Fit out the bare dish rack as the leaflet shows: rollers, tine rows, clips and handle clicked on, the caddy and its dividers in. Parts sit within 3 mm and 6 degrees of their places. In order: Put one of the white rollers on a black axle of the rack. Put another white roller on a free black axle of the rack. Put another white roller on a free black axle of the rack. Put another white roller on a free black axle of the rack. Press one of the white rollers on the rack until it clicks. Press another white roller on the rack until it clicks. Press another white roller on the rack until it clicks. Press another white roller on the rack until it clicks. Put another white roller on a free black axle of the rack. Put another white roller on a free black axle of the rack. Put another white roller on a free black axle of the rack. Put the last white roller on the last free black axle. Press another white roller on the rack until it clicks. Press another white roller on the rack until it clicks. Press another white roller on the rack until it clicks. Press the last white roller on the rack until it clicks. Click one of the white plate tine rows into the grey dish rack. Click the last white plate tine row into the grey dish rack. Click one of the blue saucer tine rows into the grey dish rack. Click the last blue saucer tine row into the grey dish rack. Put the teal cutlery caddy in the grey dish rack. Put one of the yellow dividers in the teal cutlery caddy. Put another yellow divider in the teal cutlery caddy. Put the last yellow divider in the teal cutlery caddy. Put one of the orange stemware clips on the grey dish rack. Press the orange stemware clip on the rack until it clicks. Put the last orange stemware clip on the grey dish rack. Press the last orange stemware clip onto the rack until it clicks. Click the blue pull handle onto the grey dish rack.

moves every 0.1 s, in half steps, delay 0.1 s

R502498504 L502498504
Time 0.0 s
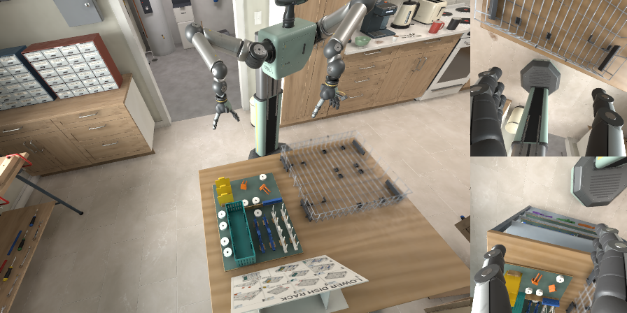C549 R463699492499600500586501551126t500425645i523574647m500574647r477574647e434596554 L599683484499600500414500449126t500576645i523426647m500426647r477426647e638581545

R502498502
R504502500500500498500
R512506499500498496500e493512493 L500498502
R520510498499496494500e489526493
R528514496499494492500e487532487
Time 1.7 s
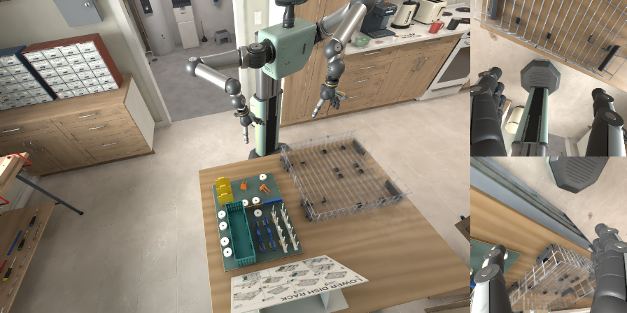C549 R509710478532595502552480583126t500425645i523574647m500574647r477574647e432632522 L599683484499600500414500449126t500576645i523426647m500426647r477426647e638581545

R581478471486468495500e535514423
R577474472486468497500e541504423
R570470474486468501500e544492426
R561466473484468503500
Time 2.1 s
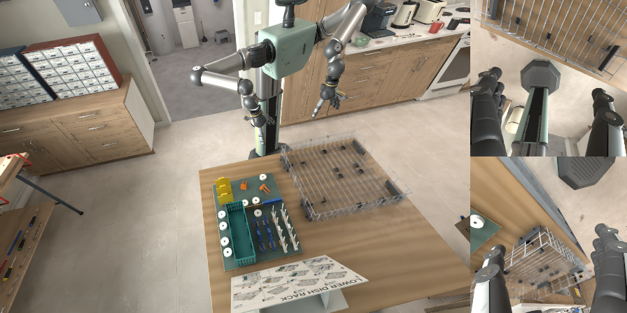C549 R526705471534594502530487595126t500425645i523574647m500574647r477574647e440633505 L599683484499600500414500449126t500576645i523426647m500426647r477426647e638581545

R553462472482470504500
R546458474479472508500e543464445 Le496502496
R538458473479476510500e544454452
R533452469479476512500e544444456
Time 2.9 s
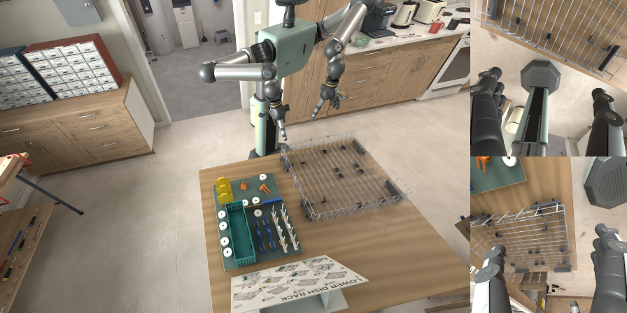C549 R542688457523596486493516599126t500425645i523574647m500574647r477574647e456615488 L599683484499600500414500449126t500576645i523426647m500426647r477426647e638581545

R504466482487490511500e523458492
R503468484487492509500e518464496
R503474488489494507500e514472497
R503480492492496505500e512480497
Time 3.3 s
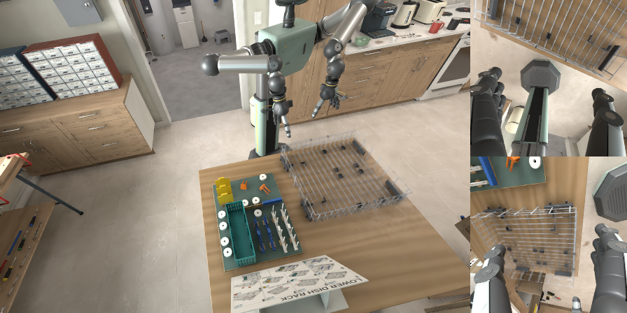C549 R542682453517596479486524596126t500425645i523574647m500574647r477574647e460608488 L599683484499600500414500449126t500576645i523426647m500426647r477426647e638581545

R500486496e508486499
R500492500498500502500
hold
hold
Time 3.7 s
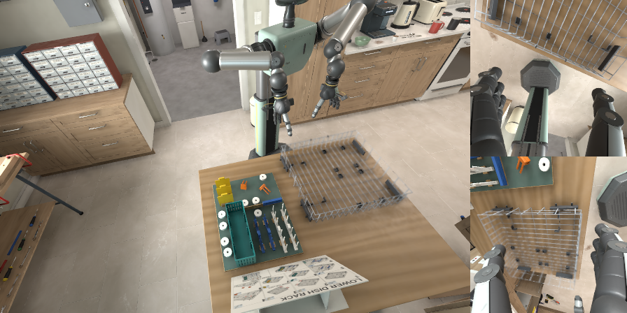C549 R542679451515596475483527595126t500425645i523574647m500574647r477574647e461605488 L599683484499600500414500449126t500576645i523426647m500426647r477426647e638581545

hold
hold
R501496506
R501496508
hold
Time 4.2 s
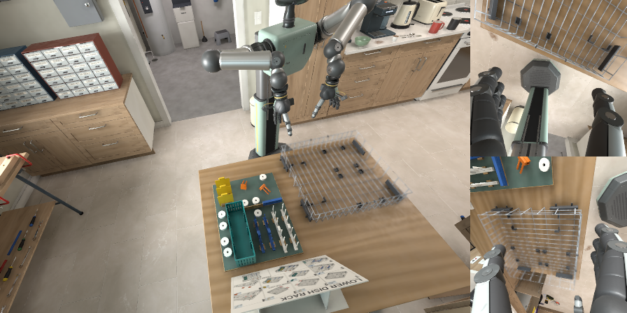C549 R542679452515596475483527595126t500425645i523574647m500574647r477574647e461605488 L599683484499600500414500449126t500576645i523426647m500426647r477426647e638581545

hold
hold
B500499501
B498494504
B496486508
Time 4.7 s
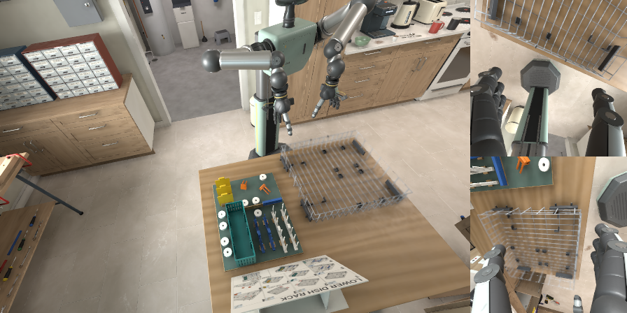C549 R543679452515596475483527595126t500425645i523574647m500574647r477574647e461605487 L599683484499600500414499448126t500576645i523426647m500426647r477426647e637581545

B494478513
B492471517
B489465521
B488459525
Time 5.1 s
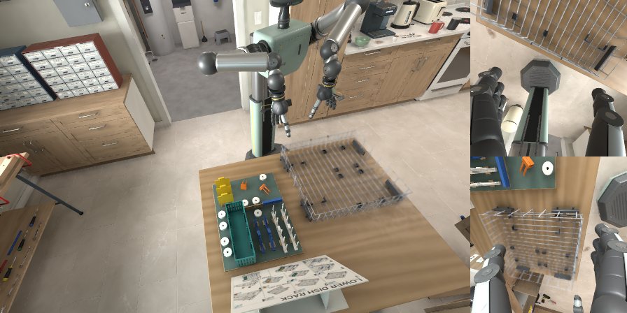C549 R539679449516596476479527594126t500425645i523574647m500574647r477574647e456605482 L594683483499600500417499445126t500576645i523426647m500426647r477426647e631581546

B487453529
B486449532
B485445534
B485442535
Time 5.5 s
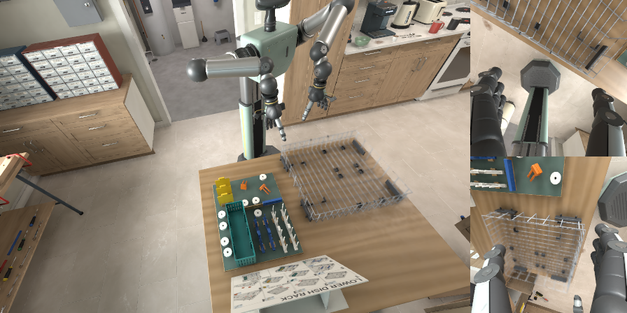C549 R530679441519596478469527591126t500425645i523574647m500574647r477574647e444605464 L581683481499600500423500436126t500576645i523426647m500426647r477426647e610581547

B484439537
B484439538
B483439537
B484440536
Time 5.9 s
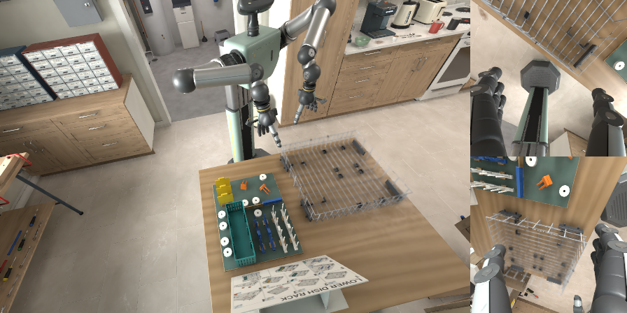C549 R522679431521596480460527588126t500425645i523574647m500574647r477574647e436605449 L569683476499600500429500429126t500576645i523426647m500426647r477426647e594581546

B484442536
B485443535
B486449531
B487453528
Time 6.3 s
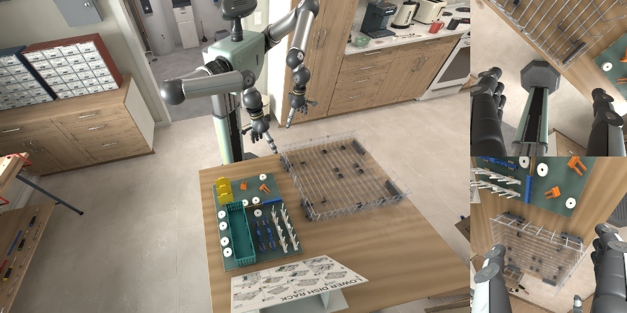C549 R514679420523596483450527582126t500425645i523574647m500574647r477574647e426605424 L556683470500600500438500421126t500576645i523426647m500426647r477426647e570581541

B488459526
B490465522
B492470518
B494477514
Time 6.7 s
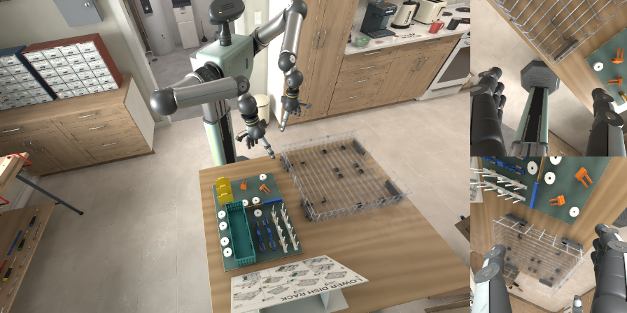C549 R511679413524596484445527579126t500425645i523574647m500574647r477574647e423605411 L549683466499600500444500417126t500576645i523426647m500426647r477426647e558581538

B495486509
B497493504
hold
hold
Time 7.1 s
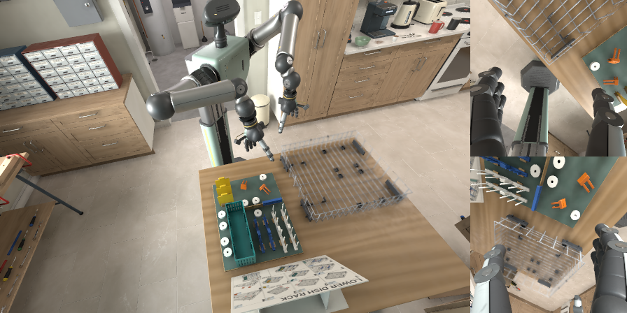C549 R510679411524596485443527578126t500425645i523574647m500574647r477574647e421605408 L547683465500600500445500416126t500576645i523426647m500426647r477426647e555581537

hold
hold
hold
hold
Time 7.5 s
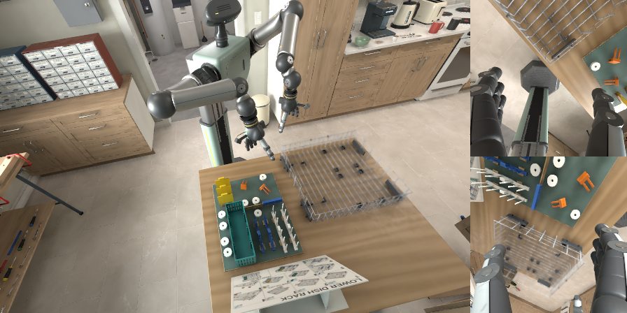C549 R510679412524596485443527578126t500425645i523574647m500574647r477574647e421605408 L547683465499600500445500416126t500576645i523426647m500426647r477426647e555581537

hold
hold
hold
B499495493
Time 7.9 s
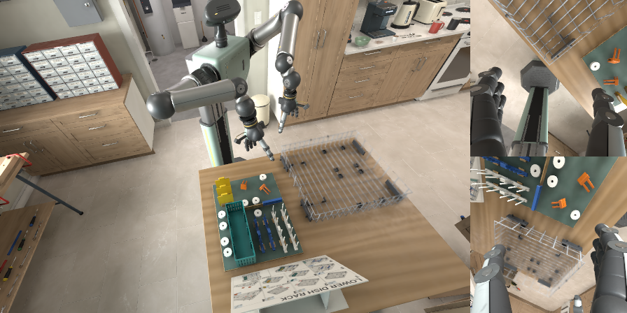C549 R510679412524596484443527578126t500425645i523574647m500574647r477574647e421605408 L547683465499600500445500416126t500576645i523426647m500426647r477426647e555581537

B496484477
B492472462
B490467455
B492471460
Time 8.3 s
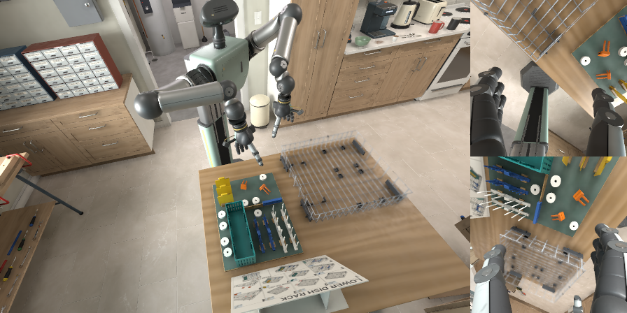C549 R494679403522596482450527582126t500425645i523574647m500574647r477574647e407605406 L535683454499600499439499421126t500576645i523426647m500426647r477426647e549581527

B495482475
hold
hold
hold
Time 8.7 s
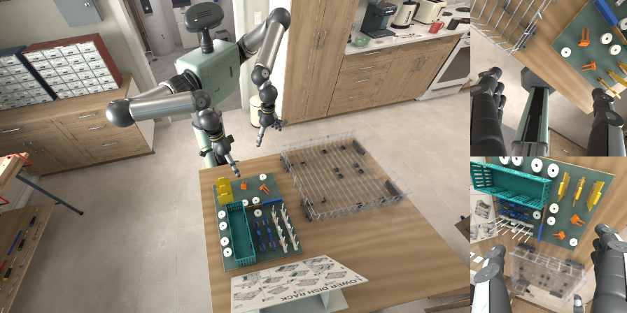C549 R478679396522596481455527585126t500425645i523574647m500574647r477574647e391604405 L522683444500600500434500425126t500576645i523426647m500426647r477426647e541581515

hold
hold
hold
hold
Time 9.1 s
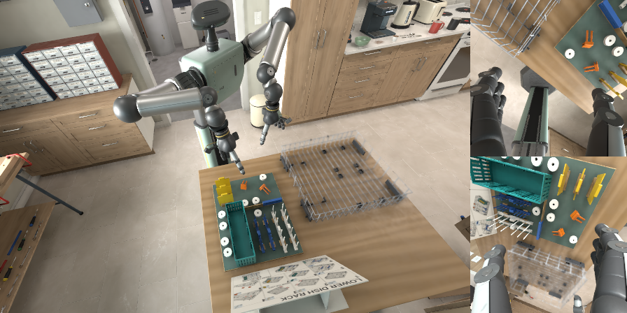C549 R479679397522596481455527585126t500425645i523574647m500574647r477574647e390605405 L523683444499600500434499425126t500576645i523426647m500426647r477426647e541581514

hold
hold
hold
R509522495505500504500t500503500i500497500m500497500r500497500
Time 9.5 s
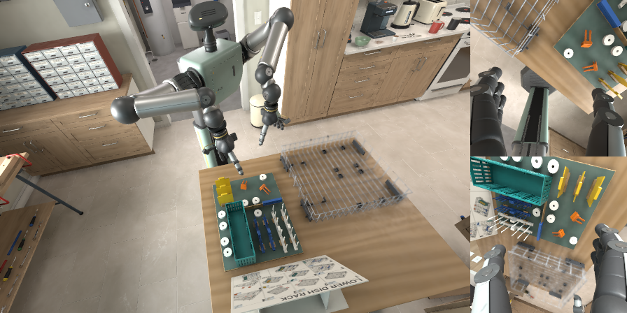C549 R479679396522596481455527585126t500425645i523574647m500574647r477574647e390605405 L523683444499600500434499425126t500576645i523426647m500426647r477426647e541581514

R514550482510498508500t500507500i500493500m500493500r500493500 L494498500
R523572475512498512500t500510500i500491500m500491500r500491500
R533586473516498513500t500510500i500490500m500490500r500490500
R542592472517498516500t500509500i500490500m500490500r500490500
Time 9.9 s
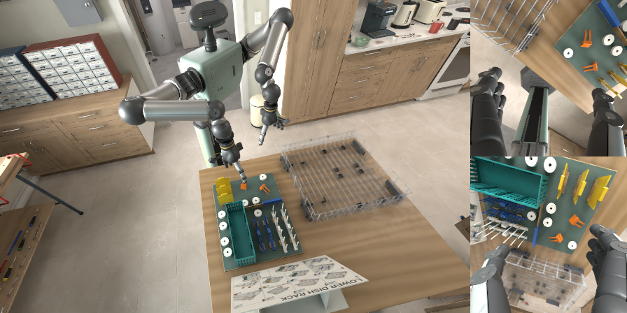C549 R484694391514599491452514587112t500434646i523564647m500564647r477564647e403605401 L522683444500600500434500425126t500576645i523426647m500426647r477426647e541581514

R542594472517496516500t500507500i500489500m500489500r500489500e602528478
R540596471517496516500t500506499i500489499m500489499r500489499e605542481 L500498506
R539596469517498516500t500506499i500489499m500489499r500489499e606558486
R537594470515498515500t500507499i500489500m500489500r500489500
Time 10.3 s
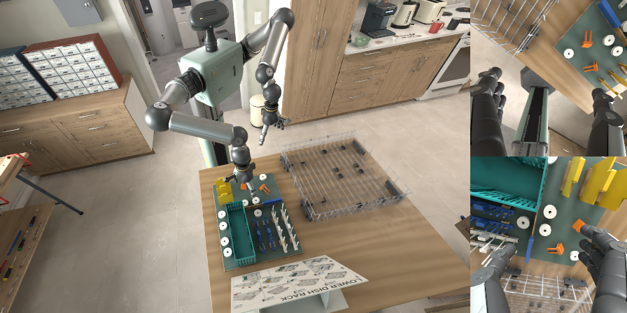C549 R493715385500600505449496586090t500442645i523550646m500550646r477550646e426614397 L523683444499600500434499425126t500576645i523426647m500426647r477426647e541581514

R536592472515496515500t500508499i500495500m500495500r500495500
R532576476512496512500t500509500i500496500m500496500r500496500
R527554483510498508500t500509500i500498500m500498500r500498500
R512528492t500508501i500493500m500493500r500493500
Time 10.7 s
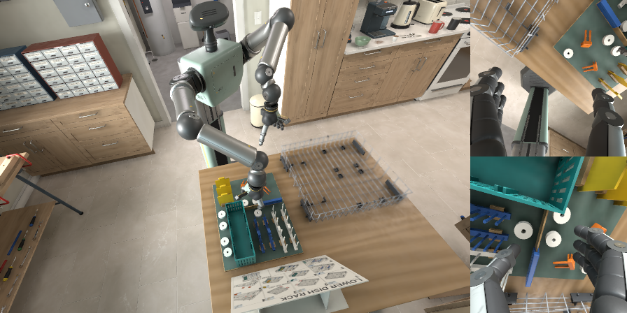C549 R500733379490598516448481583075t500451645i523544646m500544646r477544646e448625400 L523683444499600500434500425126t500576645i523426647m500426647r477426647e541581514

Rt500499500i500499500m500499500r500499500
Rt500501500
Rt500503500i500499500m500499500r500499500
R501498503t500503500i500501500m500501500r500501500
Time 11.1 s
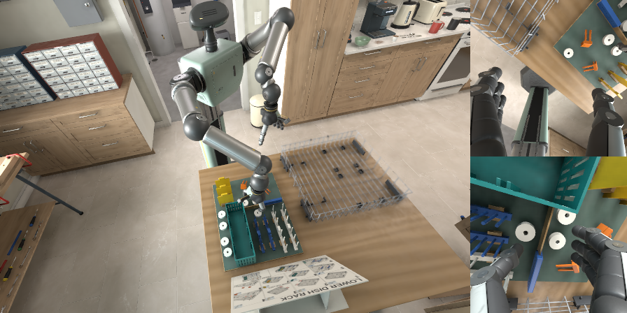C549 R499734379490598516448481584071t500453645i523542646m500542646r477542646e449626400 L522683444500600500434500425126t500576645i523426647m500426647r477426647e541581514

hold
hold
hold
hold
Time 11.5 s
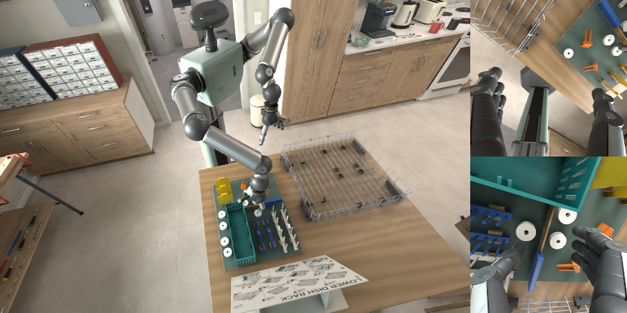C549 R500734379490598516448481584069t500455645i523542646m500542646r477542646e449626400 L523683444499600500434500425126t500576645i523426647m500426647r477426647e541581514

hold
R497496501
R496498500
hold
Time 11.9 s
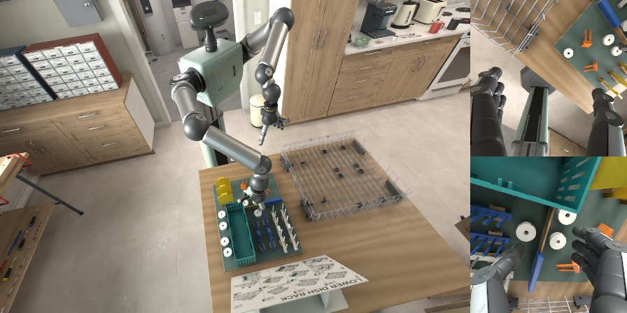C549 R500734379490598516448481584069t500455645i523542646m500542646r477542646e449626400 L523683444499600500434500425126t500576645i523426647m500426647r477426647e541581514

R497498503499500502500
hold
hold
R492518510500502500500
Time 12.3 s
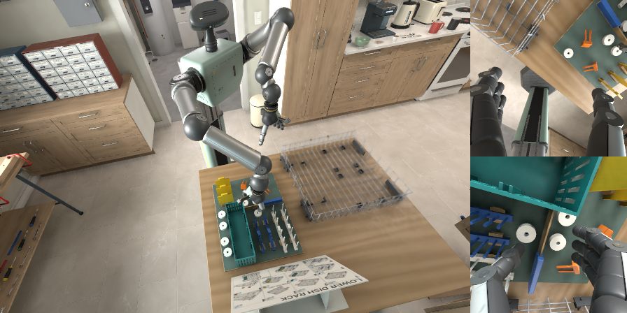C549 R499734378490598516449481584069t500455645i523542646m500542646r477542646e449626400 L523683444499600500434500425126t500576645i523426647m500426647r477426647e541581514

R486540514e494538498
R488546512e498546499
R496538505e509534504
R498520504e511516505
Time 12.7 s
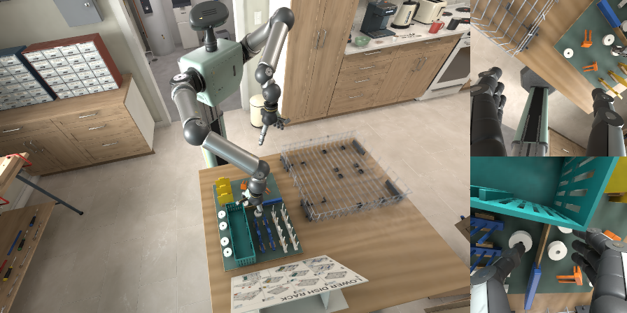C549 R497743380490598516449481584068t500456645i523542646m500542646r477542646e448633400 L522683444499600500434500425126t500576645i523426647m500426647r477426647e541581514

R500506506
R509504510t500498500
R518504514502500501500
R524504516
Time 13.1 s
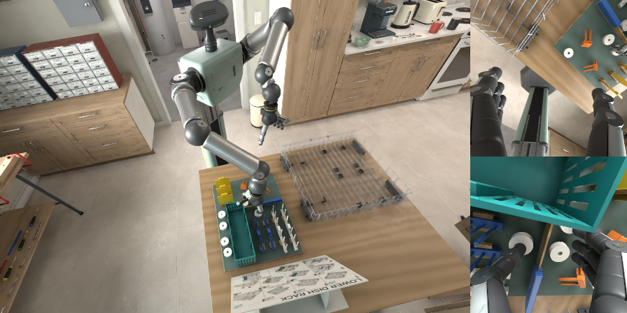C549 R499743381490598515450482585068t500457645i523542646m500542646r477542646e449633400 L522683444499600500434500425126t500576645i523426647m500426647r477426647e541581514

R524504516t500497500
R525504519
R523504518
R514504514t500496501
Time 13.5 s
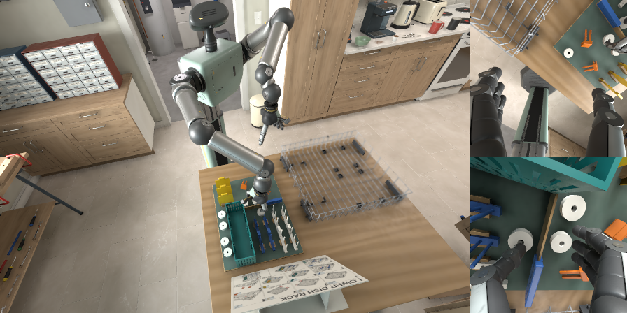C549 R504743383490598515450482585068t500456644i523542646m500542646r477542646e453634402 L523683444499600500434500425126t500576645i523426647m500426647r477426647e541581514

R503500508
R500488506
R498472504
R498460504t500499500
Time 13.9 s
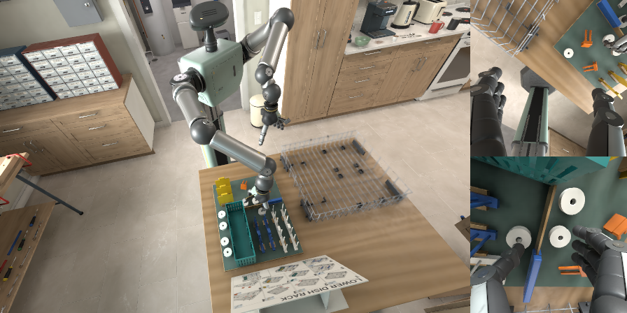C549 R505741383490598516450481584071t500453645i523542646m500542646r477542646e453633401 L523683444499600500434500425126t500576645i523426647m500426647r477426647e541581514

R498462506t500502499
R498474506
Rt500502500
R501496503
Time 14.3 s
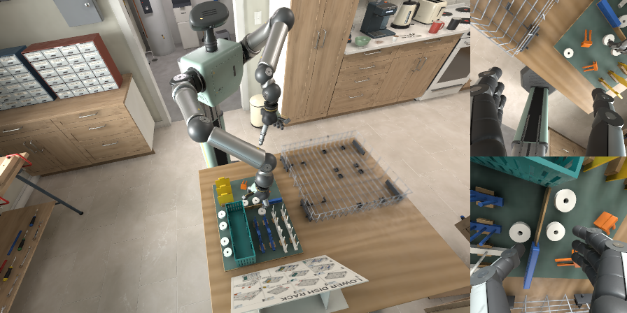C549 R505736384490598516450481584069t500455645i523542646m500542646r477542646e452630401 L523683444499600500434500425126t500576645i523426647m500426647r477426647e541581514

hold
R499496502500498500500t500502500i500498500m500498500r500498500
R500482500500490500500t500505500i500495500m500495500r500495500
R503464499499478497500t500508500
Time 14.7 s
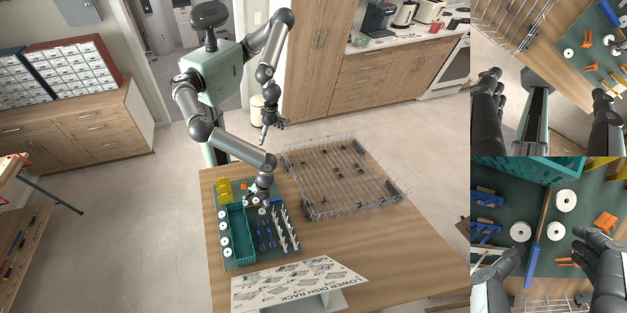C549 R505735383489598516447481582066t500457645i523541646m500541646r477541646e452629401 L523683444499600500434500425126t500576645i523426647m500426647r477426647e541581514

R503446497500468496500t500505500i500495500m500495500r500495500
R503438493500460496500t500505500i500495500m500495500r500495500
R506442490498452495500t500505500i500495500m500495500r500495500
R506456492497448497500t500501500i500499500m500499500r500499500
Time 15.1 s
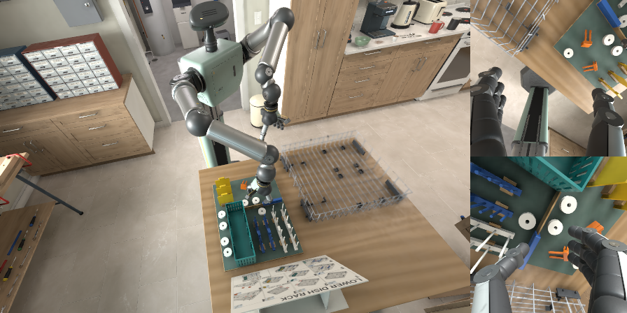C549 R506723381489599512424484563054t500463645i523535646m500535646r477535646e452620402 L523683444499600500434500425126t500576645i523426647m500426647r477426647e541581514

R506472492497450497500t500510498i500495499m500495499r500495499
R506488492500454496500t500501500i500499500m500499500r500499500
R506496490500454496500t500506499i500497500m500497500r500497500
R506500490498452495500t500499501i500500501m500500501r500500501
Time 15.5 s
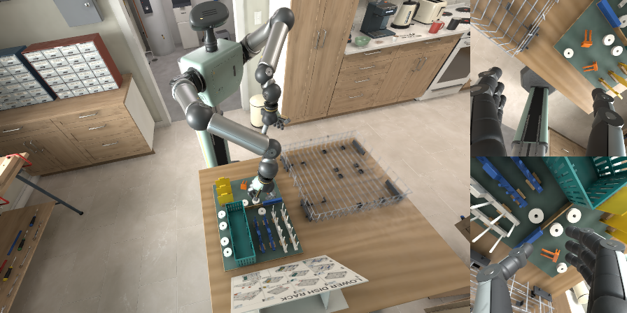C549 R508720378488599507406487532047t500468644i523532646m500532646r477532646e454616403 L523683444499600500434500425126t500576645i523426647m500426647r477426647e541581514

R506498492498452495500e507500503
R506500492498456495500e503510499
R506506492498454495500t500499500e505520498
R505516489498450495500e503524497
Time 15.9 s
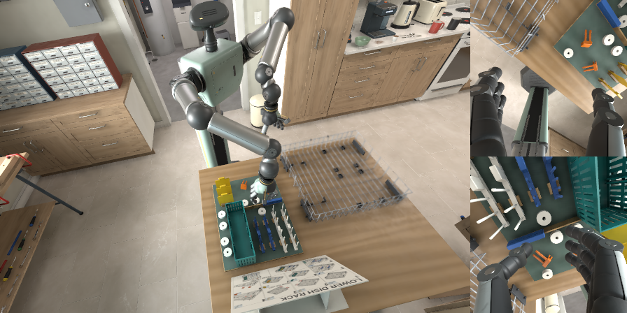C549 R509720375491600502400491497048t500467645i523532647m500532647r477532647e454617403 L523683444499600500434500425126t500576645i523426647m500426647r477426647e541581514

R505528489498450495500e503526497
R506534492498452495500e502530496
R504534495500460496500e503532497
R502526494499470497500e503526497
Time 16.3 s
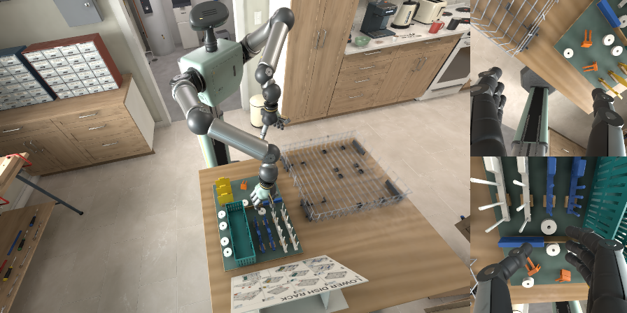C549 R511728373494600499407494463048t500467645i523532647m500532647r477532647e453623402 L523683444499600500434500425126t500576645i523426647m500426647r477426647e541581514

R501514498499482497500e504516500
R501502503e506506502
hold
hold
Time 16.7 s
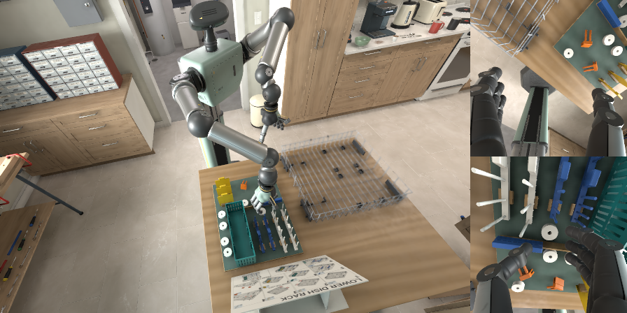C549 R511730372495600498410495456048t500467645i523532647m500532647r477532647e453624402 L523684444499600500434500425126t500576645i523426647m500426647r477426647e541581514

hold
hold
R498500504
R500500504
hold
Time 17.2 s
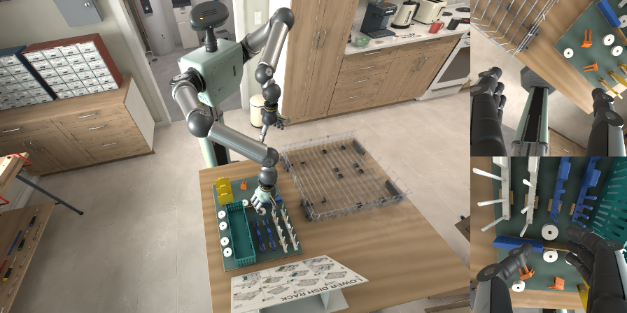C549 R511730372495600498410495456048t500467645i523532647m500532647r477532647e453624402 L523683444499600500434500425126t500576645i523426647m500426647r477426647e541581514

hold
hold
R494494508502516501500t500497500i500503500m500503500r500503500
R489490515505532504500t500493500i500506500m500506500r500506500
R485486520508544506500t500490500i500509500m500509500r500509500
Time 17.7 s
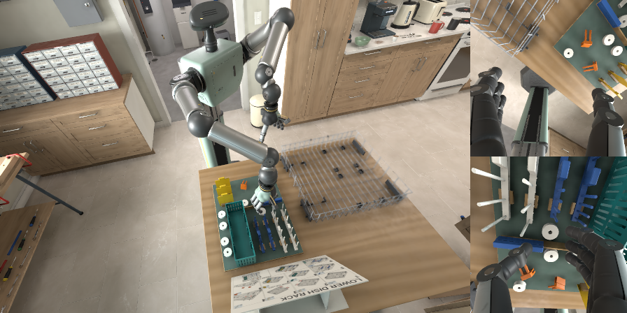C549 R510729373494600499407494463050t500466645i523534647m500534647r477534647e453624402 L523683444499600500434500425126t500576645i523426647m500426647r477426647e541581514

R485484524510552506500t500491500i500508500m500508500r500508500
R482484527510560506500
R481484531512566507500
R481486529513564505500e488504497
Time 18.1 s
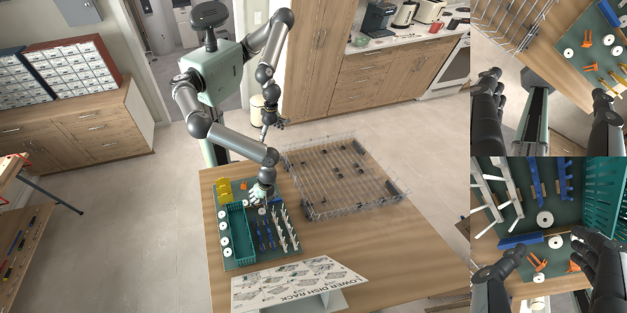C549 R507726378492599510400491503067t500457645i523542647m500542647r477542647e450626401 L523683444499600500434500425126t500576645i523426647m500426647r477426647e541581514

R487488527512562507500e490498494
R492490525512554507500e497500497
R497494523511550505500e496498498
R498500521510550506500
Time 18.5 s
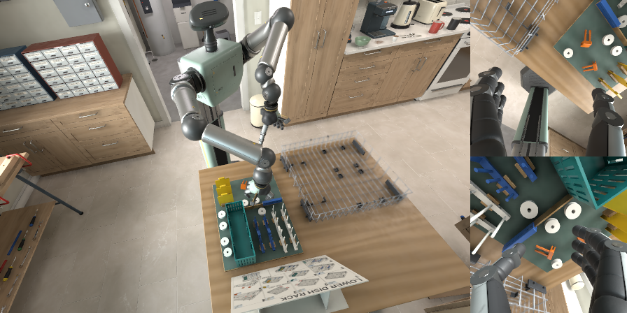C549 R505724383495597522412485544069t500456645i523542647m500542647r477542647e447625399 L523683444499600500434500425126t500576645i523426647m500426647r477426647e541580514

R503498519510552506500
R504500517508550506500
R505498513509546504500e492506499
R507498514509548504500e488506497
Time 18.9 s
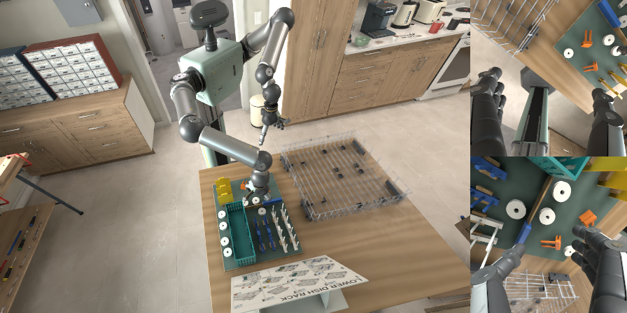C549 R506725386500595530435477573069t500456645i523542647m500542647r477542647e443627398 L523683444499600500434500425126t500576645i523426647m500426647r477426647e541581514

R510496513508552506500e486516496
R509498510510550506500e489518495
R510498506509548504500
R512498503509550504500
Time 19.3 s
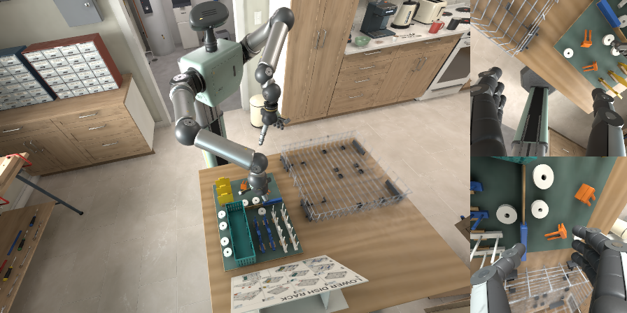C549 R508725388509593535467469589069t500456645i523542647m500542647r477542647e438631397 L523684444499600500434500425126t500576645i523426647m500426647r477426647e540582515

R513496501511552505500
R511500500510550506500
R512500496508548506500
R512504492509552504500
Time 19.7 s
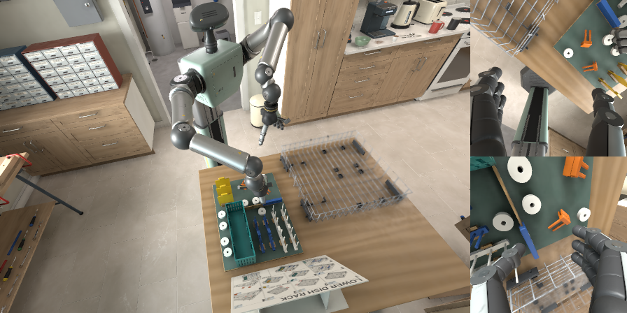C549 R511725388518591537500463593069t500456645i523542647m500542647r477542647e435634396 L523683444499600500434500425126t500576645i523426647m500426647r477426647e540581515

R514506488511558505500
R512510481512564507500
R512516477512566507500
R510516476510562506500
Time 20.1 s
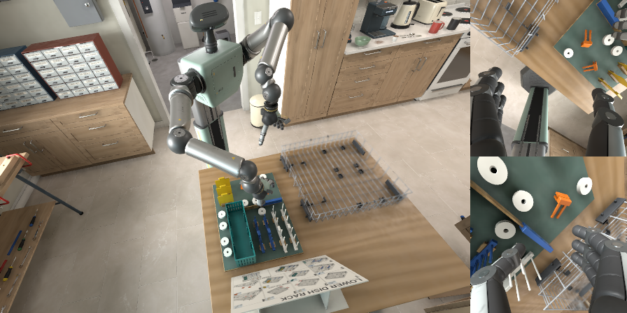C549 R514727383531589533545456578069t500456645i523542647m500542647r477542647e429641396 L523683444499600500434500425126t500576645i523426647m500426647r477426647e540581515

R509514480511556505500
R508510486509546504500
R506508490506536502500
R504502495502522501500
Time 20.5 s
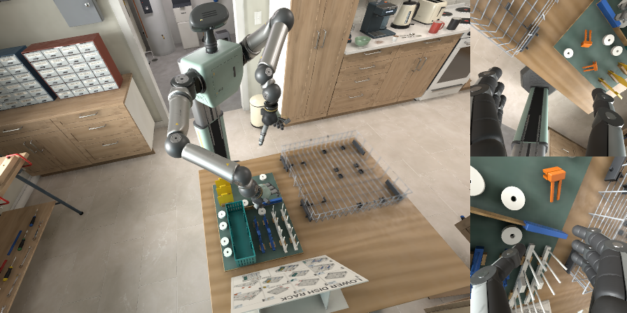C549 R516730378539588526573453551069t500456645i523542647m500542647r477542647e425645396 L523683444499600500434500425126t500576645i523426647m500426647r477426647e541581515

R500500500
R498498504500500500500
hold
R500500504
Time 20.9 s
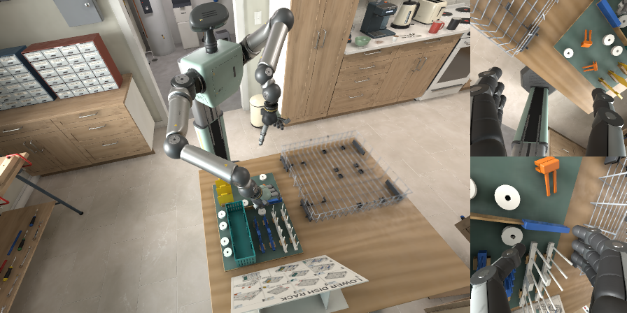C549 R516731378540588524576453545069t500456645i523542647m500542647r477542647e424646396 L523683444499600500434500425126t500576645i523426647m500426647r477426647e541581515

R496522505
R491542507500498500500
R493548506
R498538504
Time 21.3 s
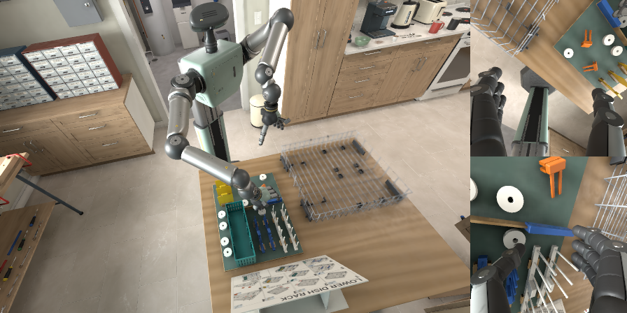C549 R516736378540588525576453546069t500456645i523542647m500542647r477542647e425648397 L523683444499600500434500425126t500576645i523426647m500426647r477426647e541581515

R498522504
hold
R491506501
R484504496t500496501
